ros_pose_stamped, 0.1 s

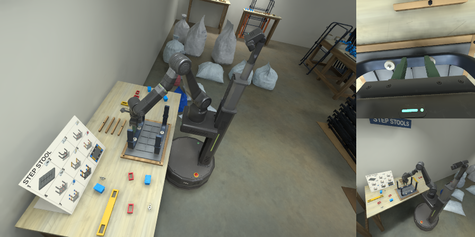R 488 289 75, 0 0 -100, 0 -100 0, 40. Base. Camera 225 1137 1047, -1 -73 -68, -98 -13 16
pose: {position: {x: 0.4882, y: 0.2889, z: 0.0746}, orientation: {x: 1.000, y: -0.001, z: -0.002, w: 0.001}}
gripper: {position: 0.0395}
base: {forward: 0.0000, left: 0.0000, turn_left: 0.000}

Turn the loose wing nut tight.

pose: {position: {x: 0.4872, y: 0.2667, z: 0.0746}, orientation: {x: 0.999, y: 0.047, z: -0.003, w: 0.001}}
gripper: {position: 0.0397}
base: {forward: 0.0001, left: 0.0000, turn_left: 0.000}
